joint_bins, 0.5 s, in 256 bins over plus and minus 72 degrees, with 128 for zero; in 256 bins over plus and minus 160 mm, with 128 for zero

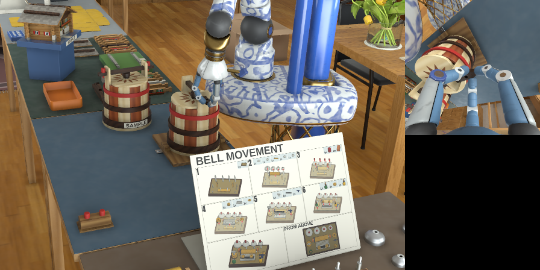R joints -55 17 12 119 -13 51 26, 234 316 217, 6 -14 -99, 65 76 -7, 13, tips 0 -16 146, 11 6 145, -13 7 146. Torso joints 579. Base. Camera 341 1925 899, -5 -89 -44, -100 4 4

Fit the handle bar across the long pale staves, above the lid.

130 125 127 132 128 127 125 1 128 128 128 128 128 128 128 128 128 128 128 128 128
